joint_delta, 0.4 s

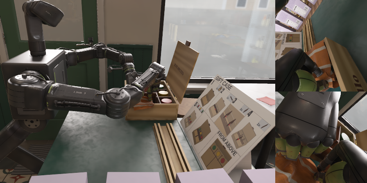R joints 82 6 -72 65 95 -67 -35, 531 110 887, 3 5 -100, 4 100 5, 0, tips 14 37 125, 17 51 125, 6 45 63, -10 43 56, -22 42 51. L joints 91 55 -89 116 96 -49 -31, 453 114 887, 28 -3 -96, -10 99 -6, 0, tips 14 -39 125, 16 -53 126, 7 -45 63, -11 -43 56, -22 -41 51. Torso joints 304. Base. Camera 368 -901 1347, 9 92 -38, 100 -8 4

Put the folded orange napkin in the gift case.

R493488497489493509496500t503522492i503482492m500500500r500500500l501499501 L489511498499501506483500t503479491i505522491m500500500r500500500l501501500
